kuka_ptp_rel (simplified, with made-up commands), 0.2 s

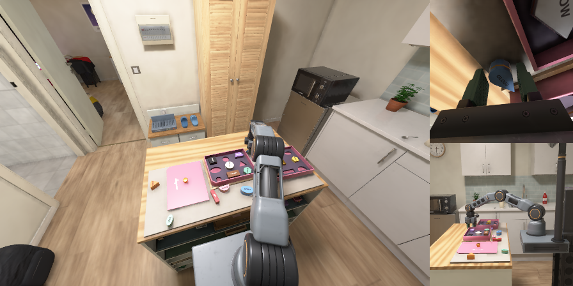R joints 23 61 56 0 64 86, 617 -241 926, -1 0 -100, -95 32 1, 47. Torso joints 546. Base. Camera 22 146 1581, 73 -18 -66, -24 -97 0

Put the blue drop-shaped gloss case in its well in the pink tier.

GRIP(22.9)
